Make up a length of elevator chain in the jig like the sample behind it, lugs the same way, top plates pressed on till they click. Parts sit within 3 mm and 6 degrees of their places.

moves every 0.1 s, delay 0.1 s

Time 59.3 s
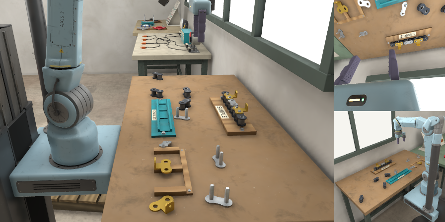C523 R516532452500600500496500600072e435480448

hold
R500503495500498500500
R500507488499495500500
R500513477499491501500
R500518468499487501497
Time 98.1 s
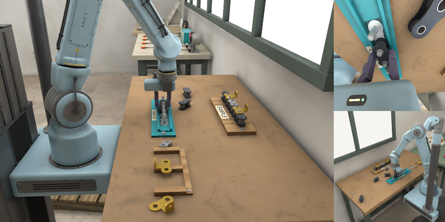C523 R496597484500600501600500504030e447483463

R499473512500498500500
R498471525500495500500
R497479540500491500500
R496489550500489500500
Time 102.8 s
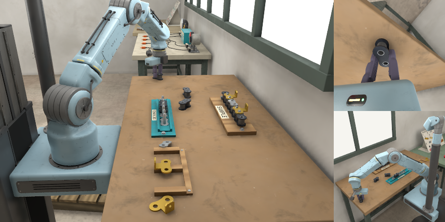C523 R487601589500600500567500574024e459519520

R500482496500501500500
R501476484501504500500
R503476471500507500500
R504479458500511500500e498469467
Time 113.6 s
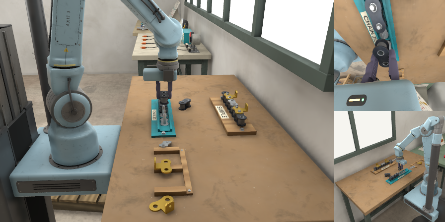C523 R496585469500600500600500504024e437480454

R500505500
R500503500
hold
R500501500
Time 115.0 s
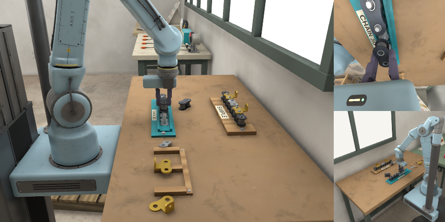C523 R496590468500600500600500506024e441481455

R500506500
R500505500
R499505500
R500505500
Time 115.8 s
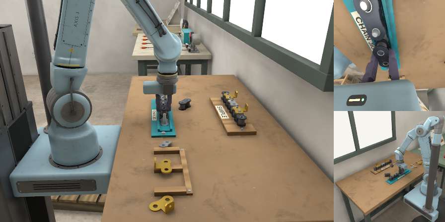C523 R496595468500600500600500506024e445482457

R500505500
R500505500
R500505500
R500503500
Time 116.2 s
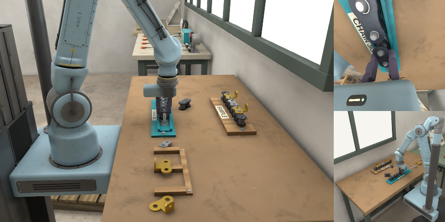C523 R496597468500600500600500506024e447483458

R500501500
hold
hold
R500500500500500500510
R501500500500500500506
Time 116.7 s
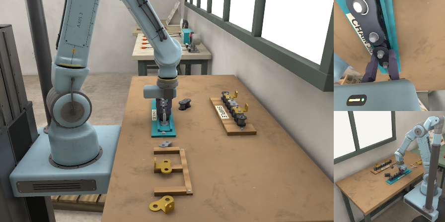C523 R496598468500600500600500506024e448483458

hold
hold
hold
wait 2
R500490500
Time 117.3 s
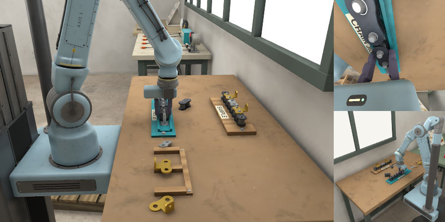C523 R497598468500600500600500506030e448483458

R501480501500501500500
R506472508500507500500
R514470518500514500500
R522478530500523500500
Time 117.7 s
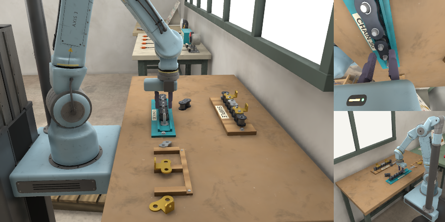C523 R499589471500600500600500499030e442481456

R529489539500530500500
R531501542500532500500
R528508539500531500503
R522515530500524500500
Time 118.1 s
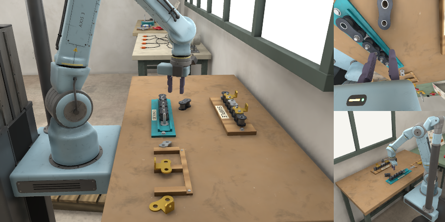C523 R510585487500600500590500457030e452485467

R514520519500515500500
R507517509500507499500
R502511503500502499500
R500507500
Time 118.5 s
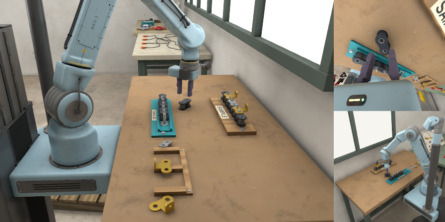C523 R516592494500600500580500440033e458489473

R500504499
R500502500
R500501500
hold
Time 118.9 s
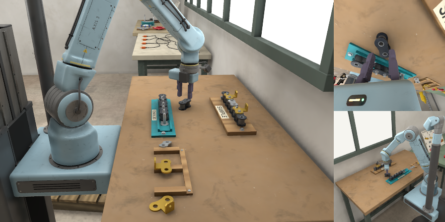C523 R516593494500600500580500440033e458489473

hold
hold
R499509500
R499517500
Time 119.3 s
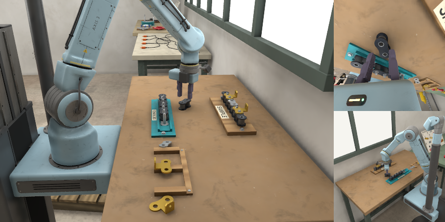C523 R516595494500600500580500440033e459489474

R499518500
R499513500500500500495
R499507500
R499502501
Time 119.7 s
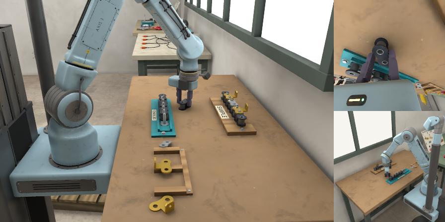C523 R515601494500600500580500440028e462491476

hold
hold
R500500500500500500487
hold
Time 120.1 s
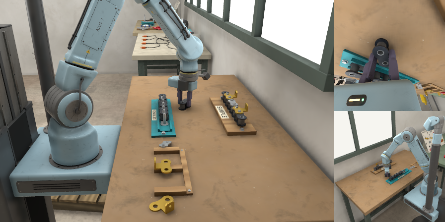C523 R515601494500600500580500440025e462491476

hold
hold
hold
hold
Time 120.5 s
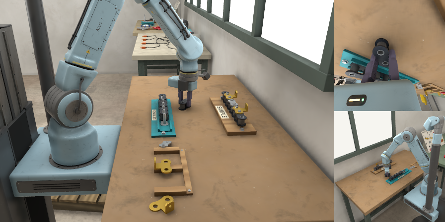C523 R515601494500600500580500440024e462491476

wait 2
R500492499
R498483495500498500500
R493477484500492500500
R488476472500487500500
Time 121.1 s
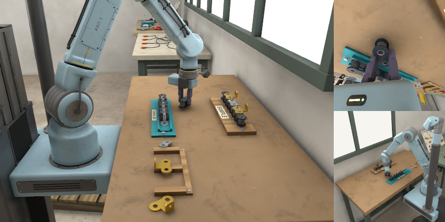C523 R514596493500600500582500442024e458488472

R484478461500483500500
R481481456500480500500
R480484454500478501500
R480485454500478501500
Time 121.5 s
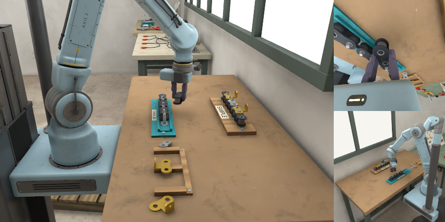C523 R507587476501600500594500466024e446482459

R481487455500479501500
R482491459499481500500
R486499466499484500500
R490507475500488500500
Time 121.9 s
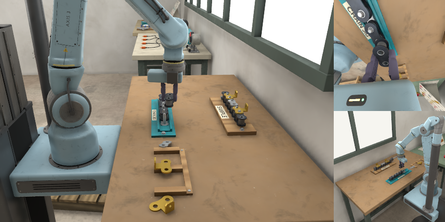C523 R499583457500600500600500496024e436480451

R495510487500494501500
R498508496
R500505499
R501503500
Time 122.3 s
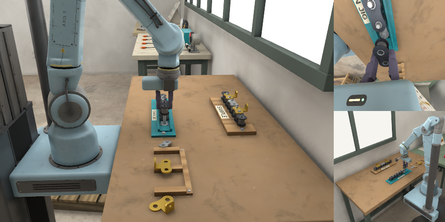C523 R497586452499600500600501504024e438480450

R500502500
hold
hold
hold
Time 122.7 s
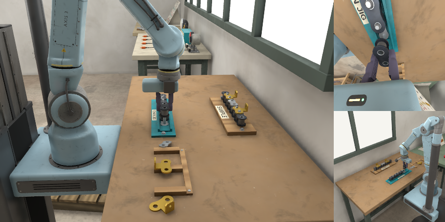C523 R497587452500600500600500504024e438480451

hold
R500500500500499499500
R500502500
R500504500500500499500
R500505500
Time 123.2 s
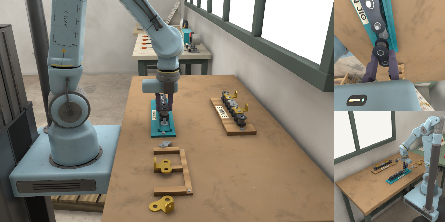C523 R497588452501600500600499505024e438480451

R500505500
R500505500
R500505500
R500505500
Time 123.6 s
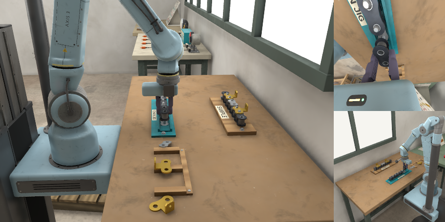C523 R497591452501600500600499505024e440481451

R500506500
R500506500
R500505500
R500505500
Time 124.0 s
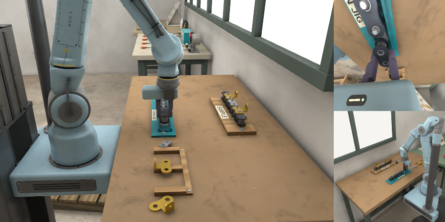C523 R497593452501600500600499505024e443481452

R500505500
R500505500
R500505500
R500505500
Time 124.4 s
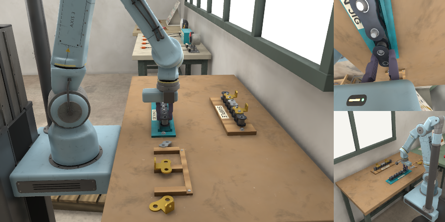C523 R497596452501600500600499505024e445482453

R500505500
R500505500
R500503500
hold
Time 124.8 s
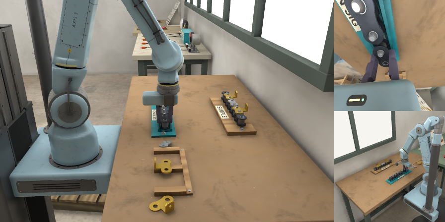C523 R497598452501600500600499505024e447482454

hold
R500500500500500500510
R501499500500500500506
hold
hold
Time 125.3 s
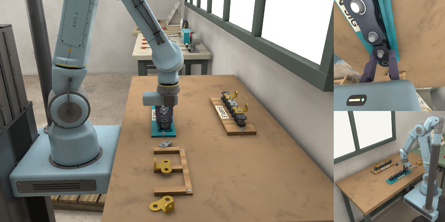C523 R498597452501600500600499505030e447482454

hold
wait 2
R500491500
R500481497500501500500
R500478483496507500500
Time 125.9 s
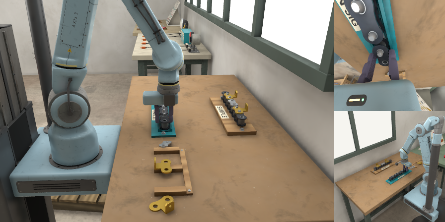C523 R498595452501600500600499504030e443481452

R501481467491514500500
R502490455488519499500
R502500450487521498504
R502510458489517498500
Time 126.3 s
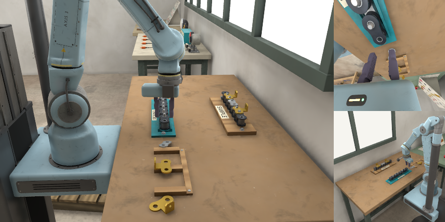C523 R498588437501599486598497483030e441481450

R502515470492512498504
R501515484495507499500
R501511494
R501506499
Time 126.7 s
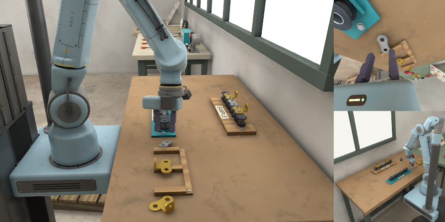C523 R499594426500597476594493468034e448482451

R500504500
hold
R500501500
hold
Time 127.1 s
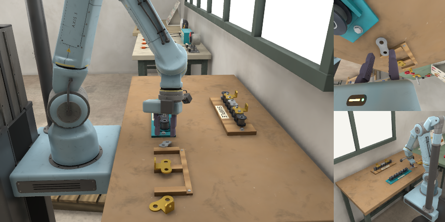C523 R499596426500597476594493468034e450483452

hold
hold
R500508500500500499500
R500515500500500498500
R501516499
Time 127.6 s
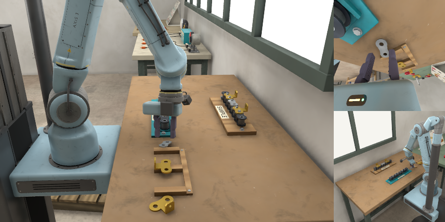C523 R499599426501597476594491468034e452484453

R500512499500500500494
R499507500
R499502501
R499500501
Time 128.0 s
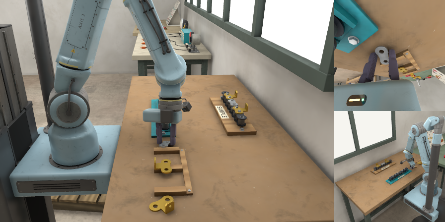C523 R499602426501597476594491468028e456485453

hold
hold
R500500500500500500487
hold
hold
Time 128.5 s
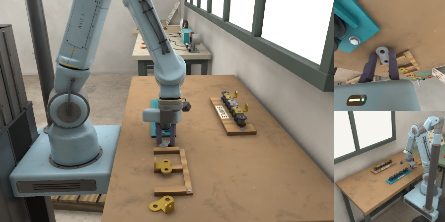C523 R498602426501597476594491468025e456485453

hold
hold
hold
R500499500500500500490
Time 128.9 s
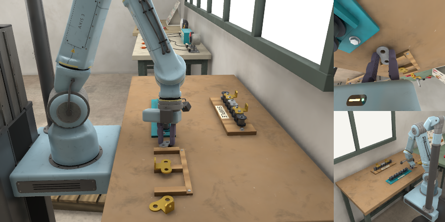C523 R498602426501597476594491468023e456485453

hold
R500500500
hold
hold
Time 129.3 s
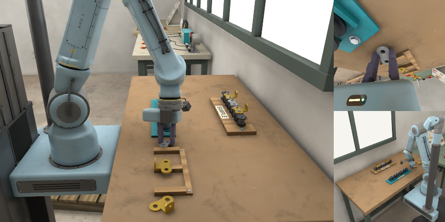C523 R498602426501597476594491468023e456485453

hold
hold
R500492500
R500483502
R499475511501498500500
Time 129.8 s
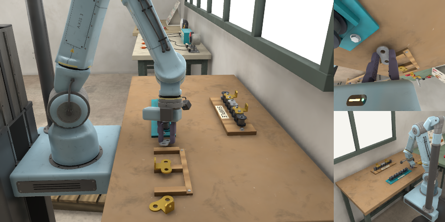C523 R498599426501597476594491468023e452483453

R499472522503495501500
R499475535505492502500
R498482545506491502500
R498488550506490502500
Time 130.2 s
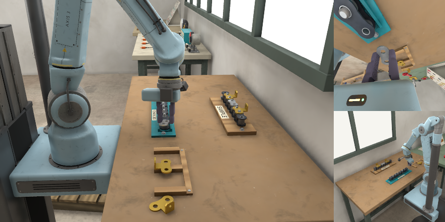C523 R498588440501598483597495478023e440480451

R497491550507489502500
R497493551508489501500
R497493551508489501500
R498496549507489501500
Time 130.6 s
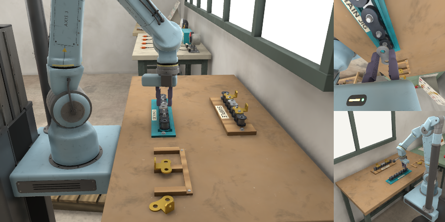C523 R496584462501600493600498493023e436480452

R499501544506490501500
R499508535505492500500
R499513523504495500500
R499512511
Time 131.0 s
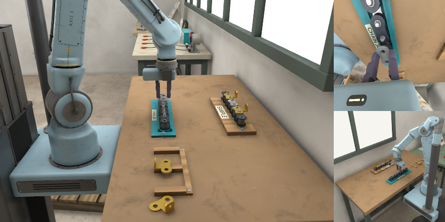C523 R496587478501600500600499505023e440481456

R500509504
R500505500
R500503499
R500502499
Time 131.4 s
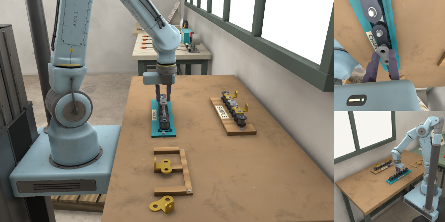C523 R496590478501600501600499505023e441481458

hold
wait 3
R500501500
R500502500
R500504500
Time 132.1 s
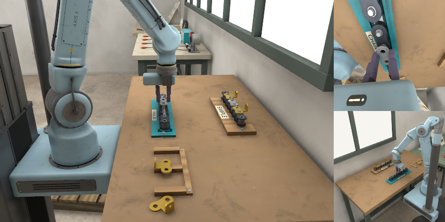C523 R496590478501600501600499505023e442481458

R500505500
R500505500
R500505500
R500504500
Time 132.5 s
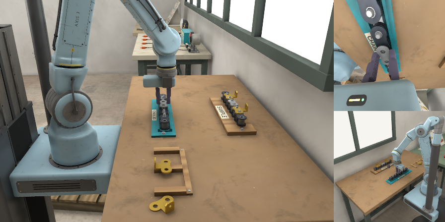C523 R496592478501600501600499505023e444482459

hold
hold
hold
R501500501500500501510
R502500501500500501508
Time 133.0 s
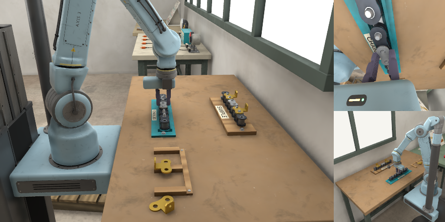C523 R496593478501600501600499505023e444482459

hold
hold
hold
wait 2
R500495500
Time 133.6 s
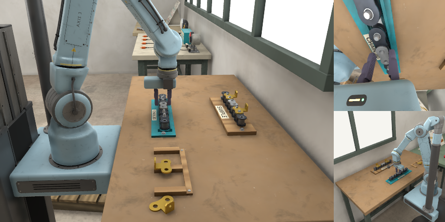C523 R496593479500600501600500505031e445482460

R499491499
R496491498
R493494496
R491498495499501500500
